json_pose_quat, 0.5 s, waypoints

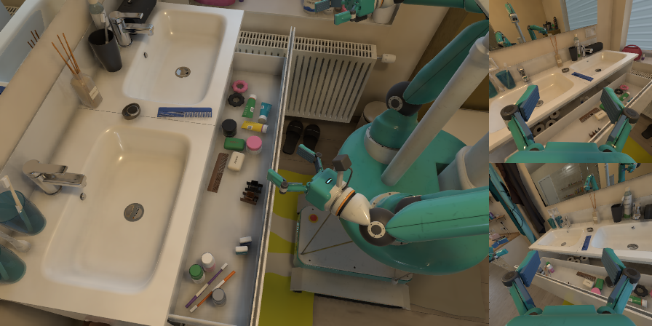R 355 -263 1204, 86 51 -7, 47 -83 -29, 96. L 417 192 1159, 83 -56 -7, -56 -80 -22, 96. Camera 441 586 1792, 8 -51 -86, -99 -16 0
{"right": {"position": [0.355, -0.263, 1.204], "rotation": [0.276, -0.726, -0.085, -0.624], "gripper": 0.096}, "left": {"position": [0.417, 0.192, 1.159], "rotation": [0.127, 0.672, -0.288, 0.670], "gripper": 0.096}}

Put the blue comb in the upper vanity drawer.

{"right": {"position": [0.378, -0.257, 1.193], "rotation": [0.290, -0.732, -0.087, -0.610], "gripper": 0.092}}
